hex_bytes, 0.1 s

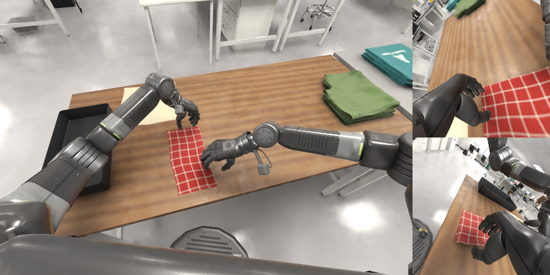R 34 577 281, -19 98 -4, -98 -19 3, 44, tips 15 18 124, 21 76 125, 4 76 125, -13 76 121, -27 79 109. L -80 576 474, -16 98 -12, -84 -20 -50, 44, tips 15 -17 124, 21 -76 125, 4 -77 125, -12 -77 121, -27 -79 109. Base. Head 6 54. Camera 649, 0 82 58, 100 0 0

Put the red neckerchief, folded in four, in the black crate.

7AC81F7F581E7E78D28BB8008008008008008008008008008008008008008008007FC8898098448437308B3800800800800800800800800800800800800800800800800800800800800
